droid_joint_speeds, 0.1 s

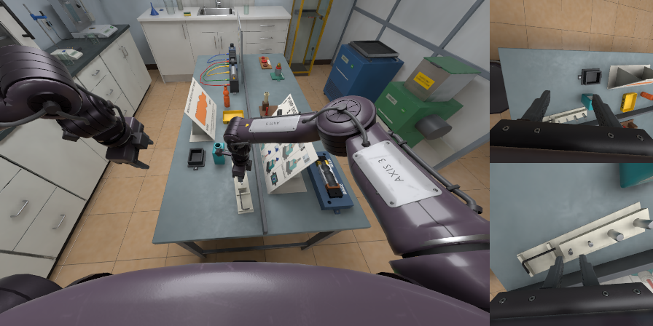R joints 90 -2 -122 65 -61 13 -99, 519 16 91, 0 -1 -100, 98 -18 0, 26. L joints 130 71 -117 126 -83 -1 54, 451 304 333, 34 5 -94, 94 0 34, 70. Torso joints 818. Base. Head 0 53. Camera 130 2 720, 59 0 -80, 0 -100 0

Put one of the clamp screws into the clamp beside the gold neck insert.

[-0.07, -0.01, -0.03, -0.05, 0.04, -0.03, -0.02, 0.76, 0.00, 0.00, 0.00, 0.00, 0.00, 0.00, -0.01, 0.36, -0.001, 0.000, 0.000, 0.00, 0.00, 0.00]
